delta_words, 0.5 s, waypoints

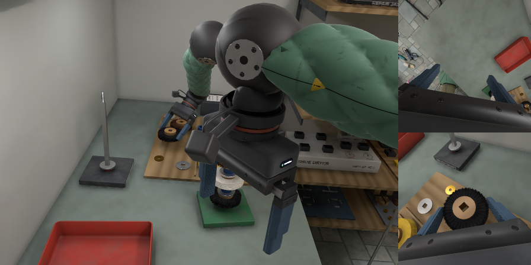R -72 697 1274, -52 71 -48, -68 0 73, 99. L 67 302 349, 0 100 0, -61 0 79, 110. Base. Camera 777, 3 48 88, 100 -6 0

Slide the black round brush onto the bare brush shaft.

R left 50 up 160 near 47 ccw 4 close 10 L right 0 tipaway 0 B500500500
